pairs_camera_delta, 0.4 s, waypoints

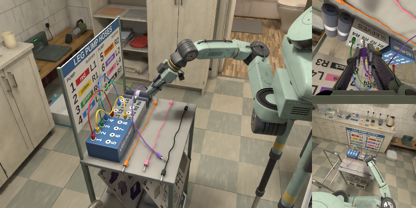R -20 -66 1226, -60 61 51, 15 72 -68, 15. Camera 858, -1 -80 -60

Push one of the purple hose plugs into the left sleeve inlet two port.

position x=-41 y=+29 z=-11 rotation rx=-6.1 ry=+0.4 rz=+15.9 grip=-9
